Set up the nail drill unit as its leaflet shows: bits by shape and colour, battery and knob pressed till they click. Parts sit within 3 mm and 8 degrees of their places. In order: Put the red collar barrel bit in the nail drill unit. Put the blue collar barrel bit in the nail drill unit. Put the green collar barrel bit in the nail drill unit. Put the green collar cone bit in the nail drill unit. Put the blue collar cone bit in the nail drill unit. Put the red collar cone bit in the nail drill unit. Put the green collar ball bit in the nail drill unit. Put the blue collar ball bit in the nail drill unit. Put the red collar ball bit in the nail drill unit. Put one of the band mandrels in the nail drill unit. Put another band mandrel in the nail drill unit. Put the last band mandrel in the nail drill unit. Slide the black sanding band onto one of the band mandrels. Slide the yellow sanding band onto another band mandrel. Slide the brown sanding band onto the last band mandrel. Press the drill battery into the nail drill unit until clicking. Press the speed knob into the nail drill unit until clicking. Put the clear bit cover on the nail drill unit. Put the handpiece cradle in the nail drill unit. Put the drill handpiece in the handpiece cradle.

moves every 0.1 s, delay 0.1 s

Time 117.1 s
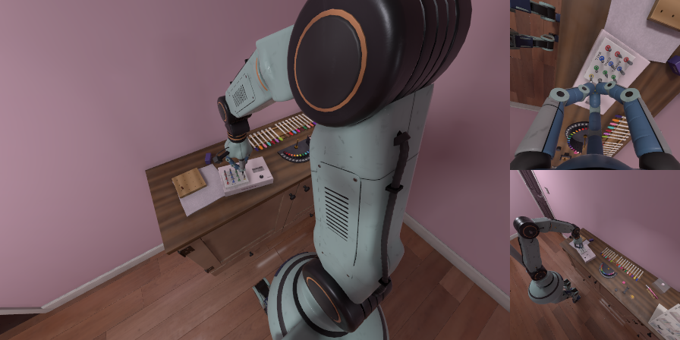C552 R487627354499600500467500595003t500491646i508505646m491505646e524514293 E469552

R504514501
R500506500500500499500
hold
R500499500
hold
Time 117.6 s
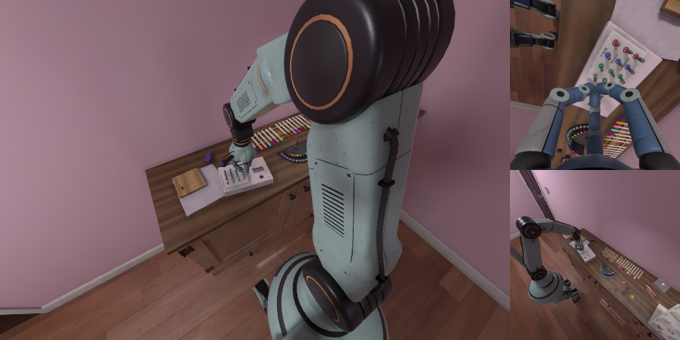C552 R489632354500600500467500595003t500491646i508505646m491505646e524515295 E469552

hold
R500501500
R500503500
R500505500
R500506501
R500506500
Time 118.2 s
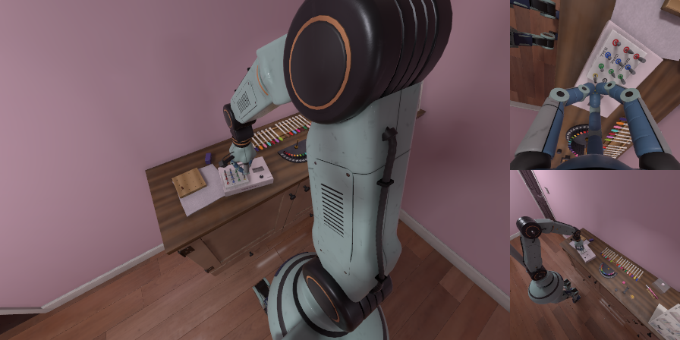C552 R489633354500600500468500595003t500491646i508505646m491505646e524516296 E469552

R500506500
R500505500
R500504500
R500504500
R500504500
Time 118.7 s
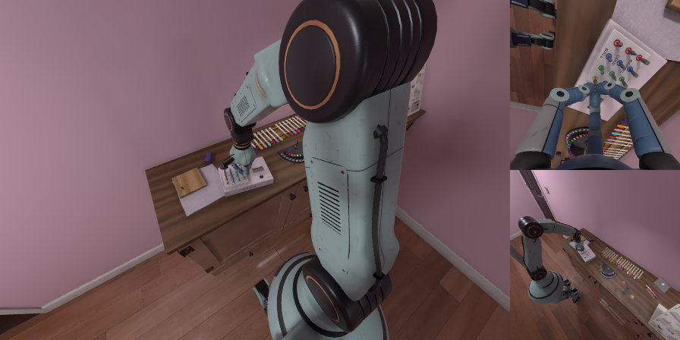C552 R489636354500600500468500595003t500491646i508505646m491505646e523516297 E469552

R500504500
R500504500
R500505500
R500505500
R500504500
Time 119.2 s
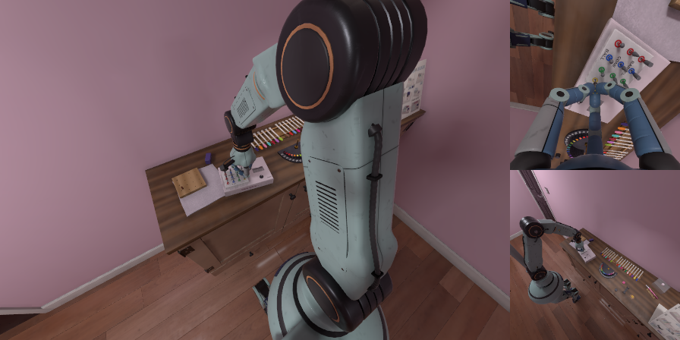C552 R489638354500600500468500595003t500491646i508505646m491505646e522517298 E469552

R500504500
R500504500
hold
hold
hold
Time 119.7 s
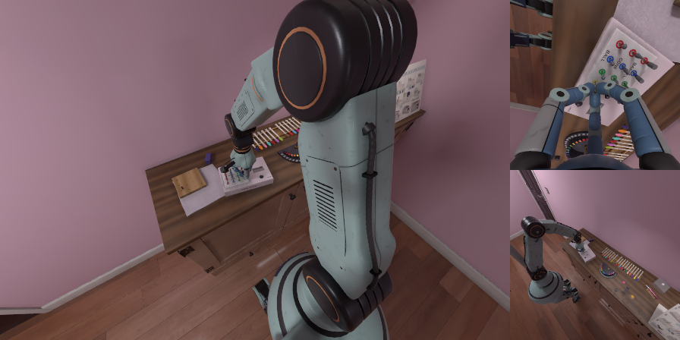C552 R489640354500600500468500595003t500491646i508505646m491505646e522518299 E469552

Rt500504498i495497498m506497497
Rt500499500i499500500m501500500
Rt500498500i502501500m498501500
Rt500496500i503502500m496502500
Ri503502499
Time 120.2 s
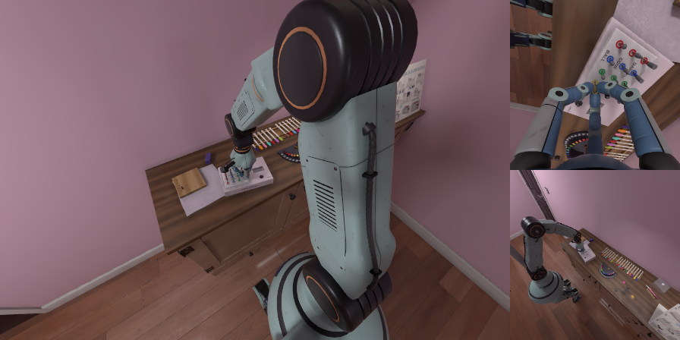C552 R489640354500600500468500595006t500489647i510506647m490506647e522518299 E469552

hold
Rt500498500
hold
R500494500i501500501
R499484500
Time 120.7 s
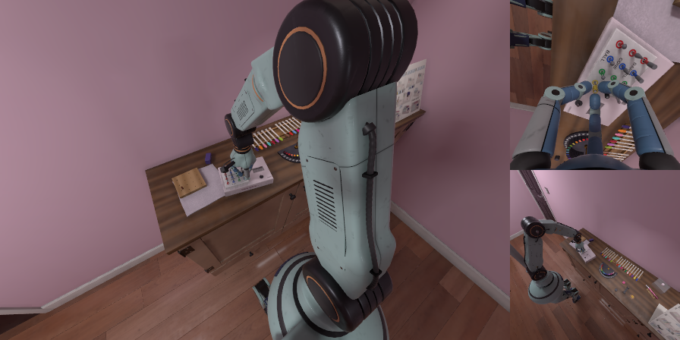C552 R489639354500600500468500595013t500485647i512507646m487507646e522517299 E469552

R491477499
R476476497500498500500
R459482496500497500500
R446494495500497500500
R440502495500496500500
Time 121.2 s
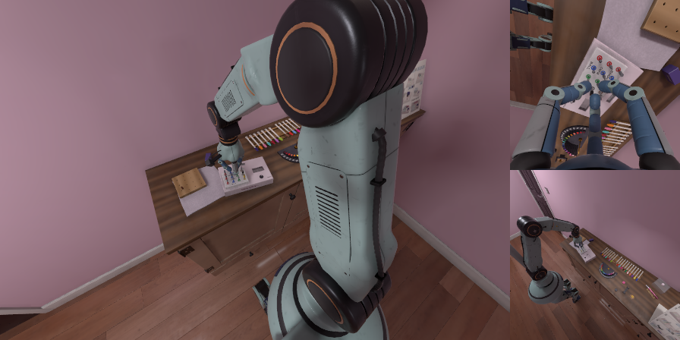C552 R473630352500600500464500593013t500485647i513507647m487507646e518517296 E469552

R439504494499495500500
R439504494499495501500
R439504494500495501500
R439504494501495501500
R438504494500496501500
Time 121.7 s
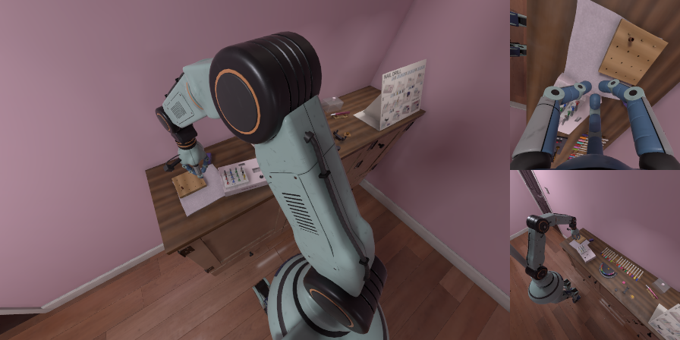C552 R443631349501600500457500590013t500485647i513507647m487507646e504525300 E469552

R447511495500497501500
R461523496500497501500
R477529498
R491526499500499501500
R499518500
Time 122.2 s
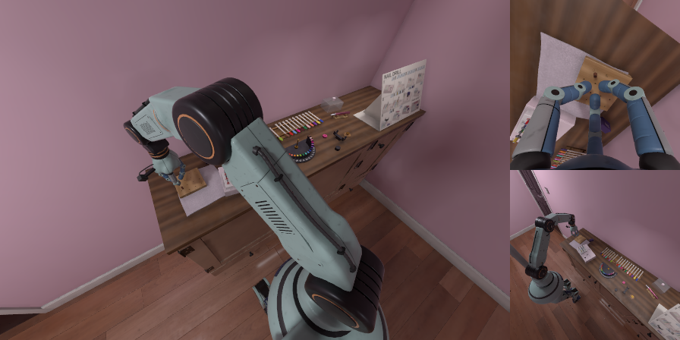C552 R422641346501600500452501588013t500485647i513507647m487507646e488539304 E469552

R501508500
hold
hold
R500505500
R500511500
